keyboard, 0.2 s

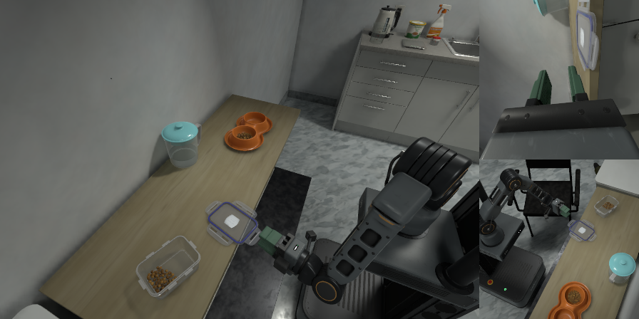R 87 608 354, -78 1 63, 1 100 0, 32. Camera 675, 2 67 74, 100 -3 0

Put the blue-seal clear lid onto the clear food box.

> d4 f29 w5 e1
